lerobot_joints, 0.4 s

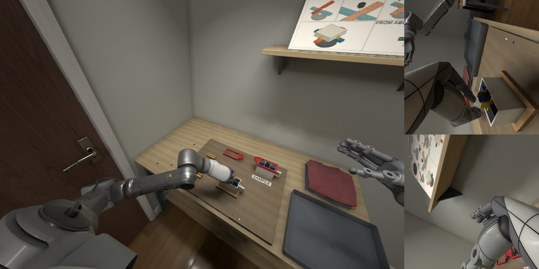R joints 6 34 17 119 -88 49 -121, 527 -239 1200, 19 98 12, 98 -18 -7, 104, tips 9 -10 133, 25 112 135, 7 113 135, -11 113 131. L joints 20 43 -42 131 42 -47 -51, 543 75 924, 70 -22 -68, 22 97 -8, 4, tips 16 -36 135, 17 -65 135, 7 -49 72, -11 -45 65. Torso joints 760. Base. Camera 133 33 1472, 72 31 -62, 39 -92 0
{"right_j1.pos": 6.1, "right_j2.pos": 34.0, "right_j3.pos": 17.2, "right_j4.pos": 118.6, "right_j5.pos": -87.9, "right_j6.pos": 48.6, "right_j7.pos": -121.1, "right_grip.pos": 100, "right_thumb_x.pos": 8.8, "right_thumb_y.pos": -10.0, "right_thumb_z.pos": 133.1, "right_index_x.pos": 24.9, "right_index_y.pos": 112.3, "right_index_z.pos": 134.9, "right_middle_x.pos": 6.5, "right_middle_y.pos": 112.7, "right_middle_z.pos": 135.3, "right_ring_x.pos": -11.4, "right_ring_y.pos": 113.1, "right_ring_z.pos": 131.3, "left_j1.pos": 19.9, "left_j2.pos": 43.3, "left_j3.pos": -42.2, "left_j4.pos": 131.3, "left_j5.pos": 42.3, "left_j6.pos": -47.1, "left_j7.pos": -50.8, "left_grip.pos": 4, "left_thumb_x.pos": 16.1, "left_thumb_y.pos": -36.2, "left_thumb_z.pos": 134.6, "left_index_x.pos": 16.9, "left_index_y.pos": -64.9, "left_index_z.pos": 135.5, "left_middle_x.pos": 7.2, "left_middle_y.pos": -48.8, "left_middle_z.pos": 72.0, "left_ring_x.pos": -11.4, "left_ring_y.pos": -44.5, "left_ring_z.pos": 65.2, "t1.pos": 760.5, "forward.pos": 0.0, "left.pos": 0.0, "turn_left.pos": 0.0}

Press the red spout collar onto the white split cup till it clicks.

{"right_j1.pos": 6.1, "right_j2.pos": 34.0, "right_j3.pos": 17.2, "right_j4.pos": 118.6, "right_j5.pos": -87.9, "right_j6.pos": 48.6, "right_j7.pos": -121.1, "right_grip.pos": 100, "right_thumb_x.pos": 8.8, "right_thumb_y.pos": -9.9, "right_thumb_z.pos": 133.1, "right_index_x.pos": 24.9, "right_index_y.pos": 112.2, "right_index_z.pos": 134.9, "right_middle_x.pos": 6.5, "right_middle_y.pos": 112.7, "right_middle_z.pos": 135.4, "right_ring_x.pos": -11.4, "right_ring_y.pos": 113.1, "right_ring_z.pos": 131.4, "left_j1.pos": 21.6, "left_j2.pos": 41.8, "left_j3.pos": -40.2, "left_j4.pos": 131.1, "left_j5.pos": 41.3, "left_j6.pos": -50.6, "left_j7.pos": -45.4, "left_grip.pos": 11, "left_thumb_x.pos": 15.1, "left_thumb_y.pos": -30.3, "left_thumb_z.pos": 134.5, "left_index_x.pos": 16.3, "left_index_y.pos": -71.1, "left_index_z.pos": 135.5, "left_middle_x.pos": 6.9, "left_middle_y.pos": -46.8, "left_middle_z.pos": 79.9, "left_ring_x.pos": -10.6, "left_ring_y.pos": -43.6, "left_ring_z.pos": 71.3, "t1.pos": 760.5, "forward.pos": 0.1, "left.pos": 0.0, "turn_left.pos": 0.0}
